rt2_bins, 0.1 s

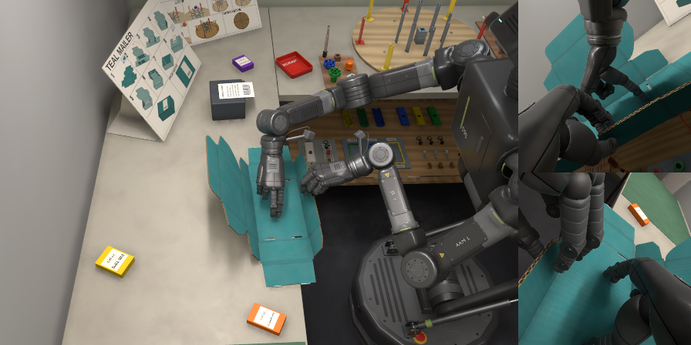R 582 -21 775, 2 2 -100, 5 100 3, 96, tips 16 -8 123, 24 104 125, 7 104 125, -10 40 66, -21 39 60. L 487 -17 812, 44 4 -90, -90 -8 -44, 10, tips 15 -34 125, 23 -58 126, 6 -58 126, -10 -40 66, -21 -39 60. Base. Camera 704 887 1922, -5 -66 -75, -100 5 2

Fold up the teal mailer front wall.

0 128 128 132 128 128 128 18 130 127 128 128 128 128 128 128 128 128 128 128 128 128 128 129 128 127 127 131 125 255 128 127 128 128 130 128 128 130 128 128 128 128 128 128 128 128 128 128
